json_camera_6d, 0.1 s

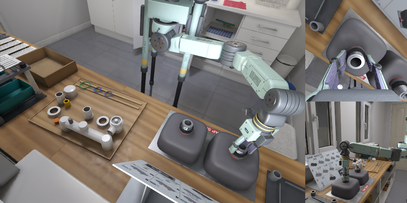R 326 171 616, -8 69 72, -98 8 -18, 53. Base. Camera 659, 7 -69 -72
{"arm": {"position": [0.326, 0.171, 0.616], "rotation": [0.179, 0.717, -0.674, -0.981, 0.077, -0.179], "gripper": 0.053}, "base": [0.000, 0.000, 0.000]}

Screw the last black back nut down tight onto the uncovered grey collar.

{"arm": {"position": [0.326, 0.171, 0.616], "rotation": [0.185, 0.716, -0.673, -0.980, 0.081, -0.183], "gripper": 0.044}, "base": [0.000, 0.000, 0.000]}
